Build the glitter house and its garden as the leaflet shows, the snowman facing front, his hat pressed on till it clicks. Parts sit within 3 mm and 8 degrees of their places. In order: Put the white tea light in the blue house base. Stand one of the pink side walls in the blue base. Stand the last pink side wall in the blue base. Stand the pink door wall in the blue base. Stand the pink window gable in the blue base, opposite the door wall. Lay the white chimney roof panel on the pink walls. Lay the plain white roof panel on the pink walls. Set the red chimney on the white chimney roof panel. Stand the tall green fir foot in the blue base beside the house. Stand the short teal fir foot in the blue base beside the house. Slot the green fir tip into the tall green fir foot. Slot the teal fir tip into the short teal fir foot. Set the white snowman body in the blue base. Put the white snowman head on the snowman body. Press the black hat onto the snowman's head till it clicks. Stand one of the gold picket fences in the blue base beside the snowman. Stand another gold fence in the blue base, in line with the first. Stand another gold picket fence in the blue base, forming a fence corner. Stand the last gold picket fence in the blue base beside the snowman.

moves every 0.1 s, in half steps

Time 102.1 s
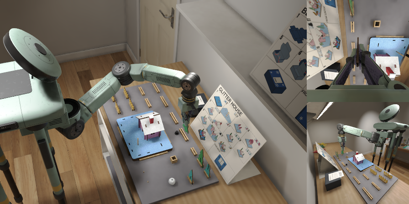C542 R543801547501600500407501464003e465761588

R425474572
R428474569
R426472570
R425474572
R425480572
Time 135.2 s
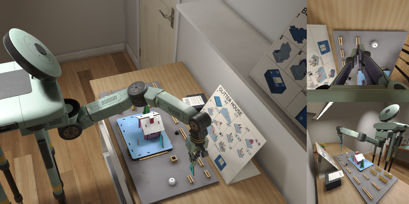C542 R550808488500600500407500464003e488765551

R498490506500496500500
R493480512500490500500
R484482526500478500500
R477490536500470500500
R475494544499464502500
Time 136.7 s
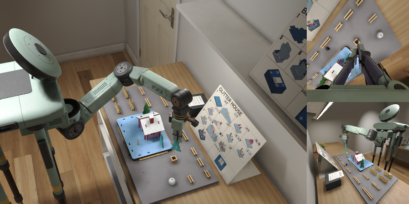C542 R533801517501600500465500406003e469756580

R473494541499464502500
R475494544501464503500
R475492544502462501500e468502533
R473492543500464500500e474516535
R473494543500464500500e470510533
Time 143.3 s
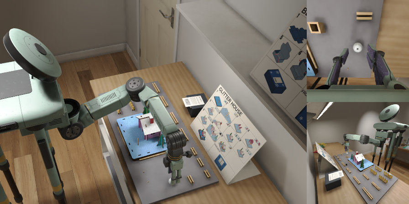C542 R527834486500600500536500407052e484769565

hold
hold
R500500500
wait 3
R500510500
R500522500
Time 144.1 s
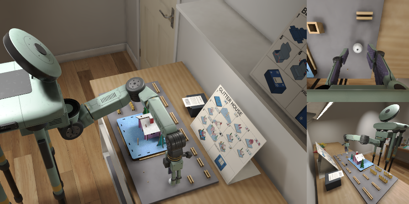C542 R527835486501600500536500407052e484770565

R500530500
R500532500
R498528499
R498518499500500500467
R500510500
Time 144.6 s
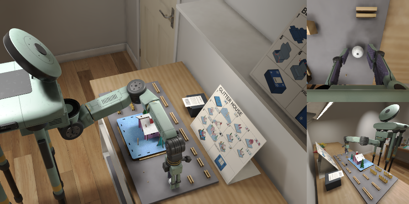C542 R527842486500600500536500407052e485773566

hold
hold
hold
hold
hold
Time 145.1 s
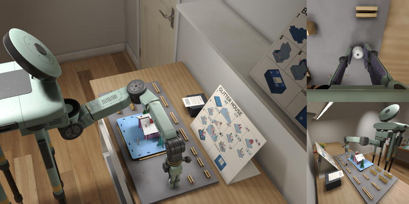C542 R527843486500600500536500407029e485774566

hold
R500484500
R500466500
R500442500
R500430500
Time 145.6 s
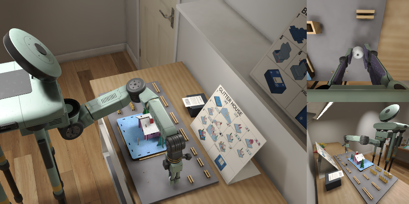C542 R527838486501600500536500407028e484770565

R500436500
R500452500
R500476500
R500494500
hold
hold
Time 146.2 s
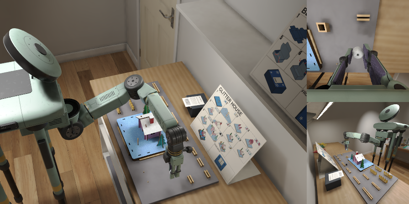C542 R527825486500600500536500407028e483765565

R495490509e496502511
R483480521
R466482545
R451492567
R442494578
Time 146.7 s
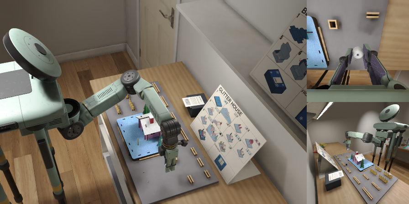C542 R520822495501600500536499407028e477764575

R437494581501500503500
R436494583
R437494581503500503500
R437496581e429506567
R439496581
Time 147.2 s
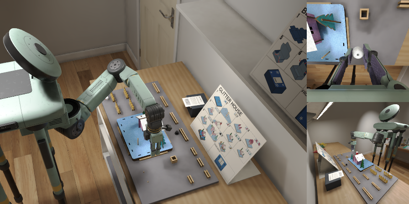C542 R505821514501600501536500407028e458763595

R438494583
R436494583
R440496578
R447498570504500501500
R464510548
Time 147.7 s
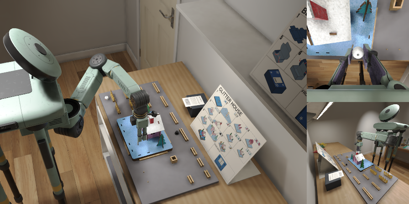C542 R488819538501600501536501407028e434766610

R483522521
R495518507
hold
R500500500
hold
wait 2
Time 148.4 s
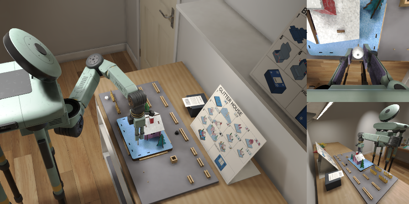C542 R485822541500600502536502407028e431767611

hold
R500504500e503512503
R500510500e503512503
R500512500
R500516500
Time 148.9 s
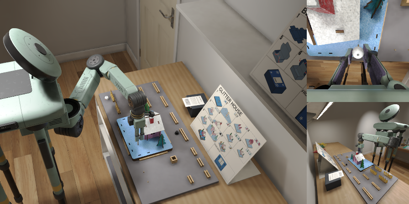C542 R485824541500600502536502407028e431769611

R500534500
R500554500
R500554500
R500542500
R500530500
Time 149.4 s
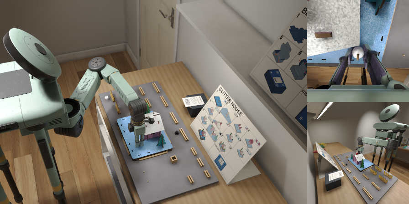C542 R485837541500600502536502407028e432774612

R500516500
hold
hold
R500502500500500500515
hold
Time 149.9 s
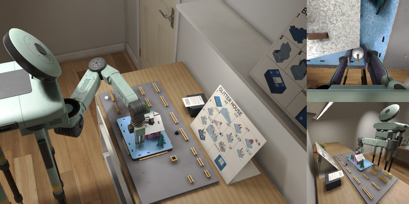C542 R485838541500600502536502407033e432775613

hold
hold
hold
hold
R500482500
R500462500
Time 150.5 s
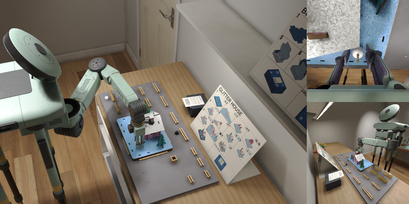C542 R485837541500600502536502407044e432774612

R499444502
R496436505499504502500
R488436519499514502500
R481442538500526500482e459504512
R475466548500534500500
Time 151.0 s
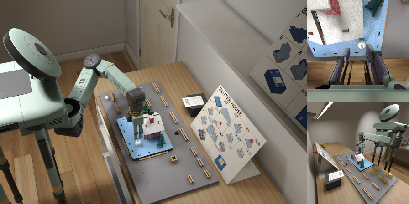C542 R483821545501600502526502403043e426770613

R474492552499538502500e438516517
R474506552499538502500e429502511
R471504553500538500500e430510509
R472504551500538500500e429506507
R472506551502538501500e432506504
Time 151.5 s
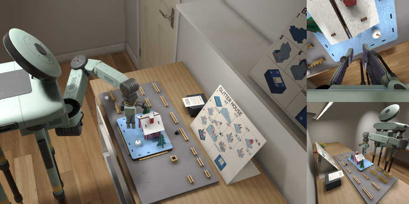C542 R476820559501600501491501400025e408773617

R472504551502538501500e435508501
R472504551499538502500e433500496
R471504553499538502500e433506496
R474504552500538500500e436506493
R474504550500538500500e438500489
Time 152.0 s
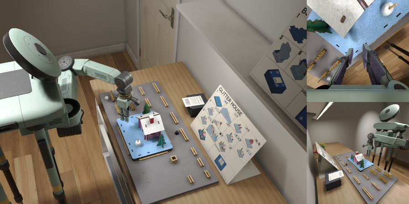C542 R468821573501600500457501410025e390775616

R472504551502538501500e442506489
R472504551502538501500e444498485
R474504552500538500500e446498484
R472504551500538500500
R472506551500540500500e456512485
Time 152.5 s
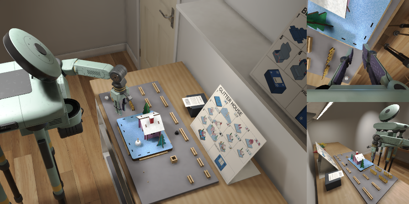C542 R461822585501600500430501428025e374777612

R474506552501538503500e455494483
R474504552502538501500e462500483
R472504551500538500500e465510484
R472504551500538500500e465494480
R472504551502538501500e469494481
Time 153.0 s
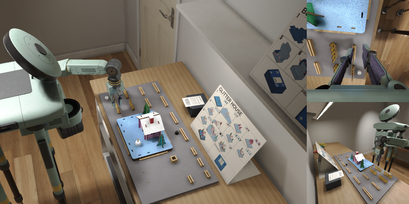C542 R454824599501600499409501458025e364777607

R472504551502538501500e473504486
R471506553500540500500e472498483
R472504551500540500500e479490483
R472502549502538501500e481502488
R472504551502538501500
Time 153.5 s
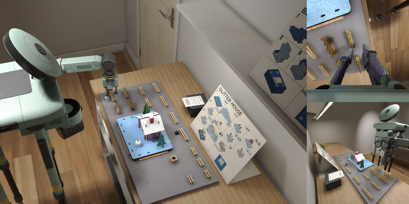C542 R446825615501600500400501496025e357778603

R474506552502538501500
R474504552502538501500e487498491
R472504551500538500500e488480487
R472506549500538500500
R473524548502536501500
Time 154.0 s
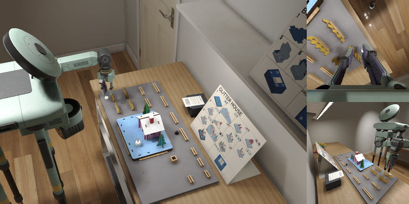C542 R439826627500600499404501528025e353778601

R477542543502530501500
R488548525502518501500
R496544511502508501500
R499524502
R500508500
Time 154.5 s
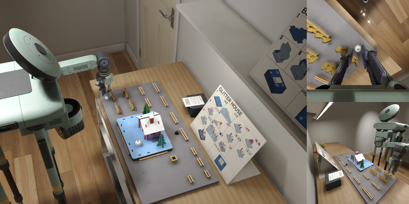C542 R435836635500600500411500545025e352785601

hold
hold
hold
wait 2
R500516500
R499532502
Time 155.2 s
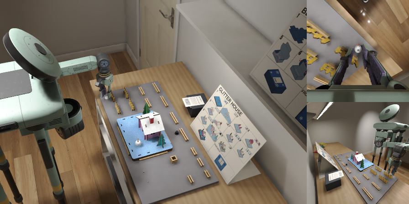C542 R435839634500600500411500545026e351785601

R499534502
R500524500
R501514498
R500506500
hold
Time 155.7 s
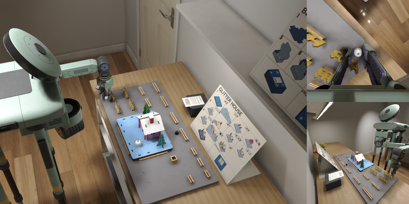C542 R435843635500600500411500545025e351788601

hold
R500500500500500500484
hold
hold
hold
hold
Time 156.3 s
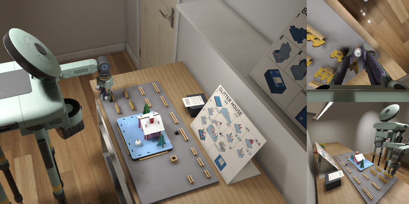C542 R435843635500600500411500545020e351788601

hold
hold
hold
R500488500
R500476500
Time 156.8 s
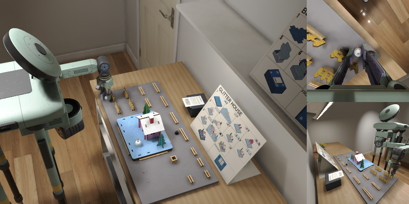C542 R435843635500600500411500545020e351788601

R500462500
R500456500
R500460500
R500472500
R500484500
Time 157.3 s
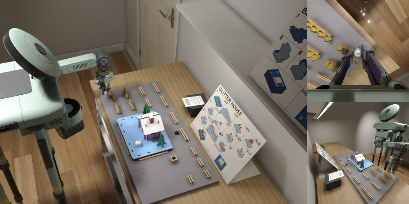C542 R435833635500600500411500545020e352783601

R500494500
hold
hold
R506490490500502500500
R514480473500506500500
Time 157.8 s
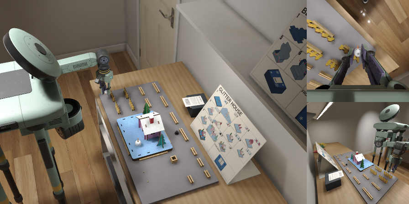C542 R436831633500600500411500546020e352782601

R529480447500514500500
R540486423498520499500
R547490411498522499500
R549490405498522499500
R551490406498522499500
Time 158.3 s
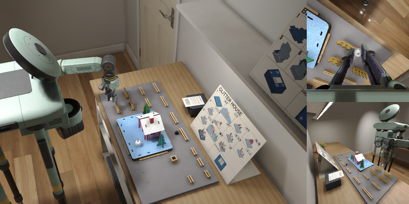C542 R447827611500600500421500561020e357779604

R551490406498524499500
R551490406498524499500
R552490404498522499500
R550490408498522499500
R549490407498524499500e575474522
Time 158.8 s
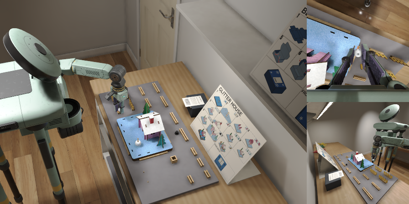C542 R461824586500600500436500577019e372774611

R551490406498524499500
R551490406498522499500
R550490408498522499500
R551490406498524499500
R551490406498524499500
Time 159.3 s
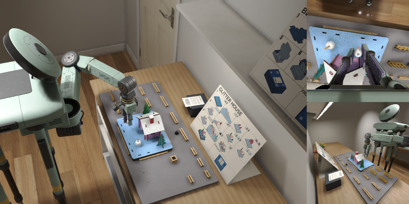C542 R473822563500600500453500588019e399767615

R551490406498522499500e611470489
R550490410498522499500e609470480
R545494417498520499500
R530508443498514499500
R514520473
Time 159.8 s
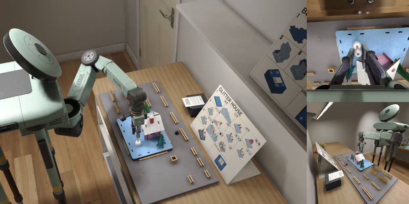C542 R485821541499600500470500595019e426761610

R505518493
hold
hold
hold
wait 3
R500506500500498500500
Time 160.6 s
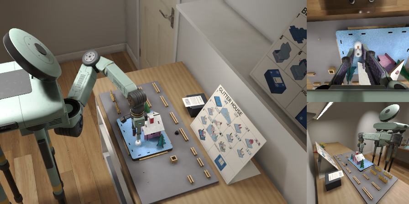C542 R485823540500600499470501595019e427762610

R501512498500494500500
R503514499500494500500
R502516501
R500530500
R500542500
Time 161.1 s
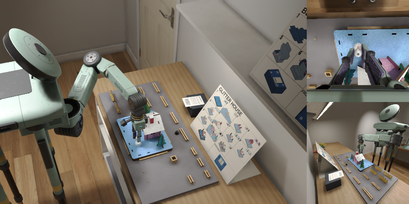C542 R485829540500600499467501594019e428763610

R501530498
R501510498
hold
hold
R500500500500500500510
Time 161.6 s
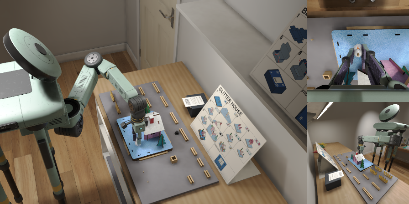C542 R485832540500600499467501594019e429765611

hold
hold
hold
hold
hold
R500484500
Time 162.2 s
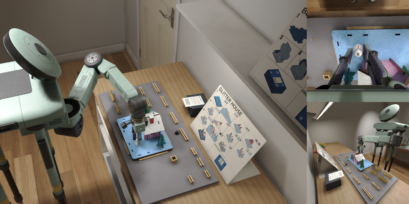C542 R485832540500600499467501594030e429765611

R500464500
R502444501
R506430502e504504501
R514414508500498500500e510502497
R525408512500496500500e509480488
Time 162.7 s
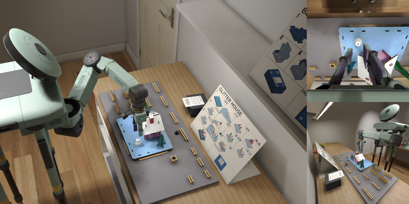C542 R488813541501600499466501594030e428763610

R543412521500494500500e513466482
R561424530500490500506
R576448538502488501500
R587468542502486501500
R592490544502484501500
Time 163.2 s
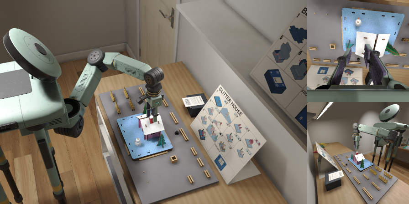C542 R506798550500600499456501590036e435757605

R595508547501484498500
R593524547501486498500
R588538544503486499500
R577558538503488499500
R568574535503488499500
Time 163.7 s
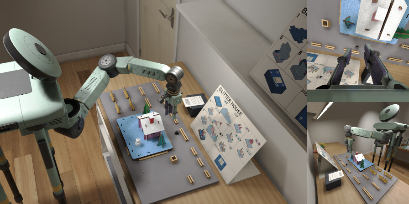C542 R529808562499600499445500584036e448761601

R556588528501490498500
R540596520501494496500
R525602514
R514596508501498498500
R507576503
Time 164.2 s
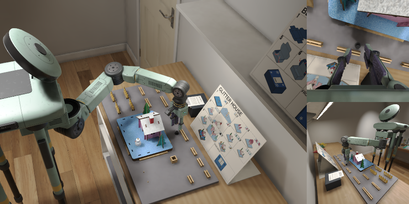C542 R537833566499600500441500581036e454774602

R504552501e501514503
R500524500e500500500
Re499504502
hold
hold
